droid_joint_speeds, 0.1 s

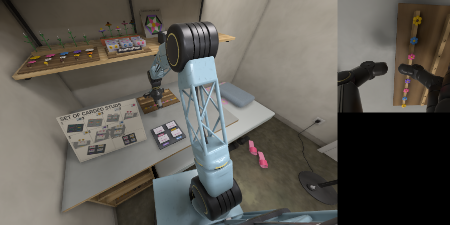R joints -10 31 1 100 -1 46 -3, 730 129 846, 5 1 -100, 97 25 5, 20, tips 0 -24 157, 30 121 161, 0 19 159, -30 119 162. Torso joints 344. Base. Camera 18 186 1496, 67 -15 -72, -22 -98 0

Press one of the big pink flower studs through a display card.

[-0.03, 0.27, 0.00, -0.39, -0.01, 0.12, 0.03, 0.87, 0.000, 0.011, 0.006, 0.000, 0.000, 0.000, 0.000, 0.000, 0.000, 0.000, 0.000, 0.000, 0.000, 0.000, 0.000, 0.00]
